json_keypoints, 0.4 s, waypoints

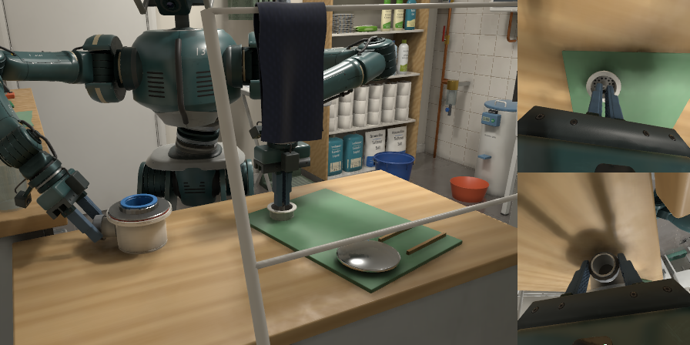R 516 -126 35, -2 59 -81, -100 -4 0, 50. L 421 240 48, 0 -1 -100, -42 91 -1, 7. Base. Camera 1381 179 444, -94 1 -33, 2 100 -2
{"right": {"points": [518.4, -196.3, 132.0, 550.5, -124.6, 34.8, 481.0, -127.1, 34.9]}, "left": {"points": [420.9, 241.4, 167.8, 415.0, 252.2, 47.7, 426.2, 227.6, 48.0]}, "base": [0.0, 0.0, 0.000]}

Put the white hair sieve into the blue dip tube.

{"right": {"points": [518.6, -196.0, 132.0, 545.8, -124.5, 34.9, 486.1, -126.7, 34.9]}, "left": {"points": [421.8, 238.3, 196.8, 416.4, 248.0, 76.7, 426.7, 225.7, 76.9]}, "base": [-0.1, 0.0, 0.000]}
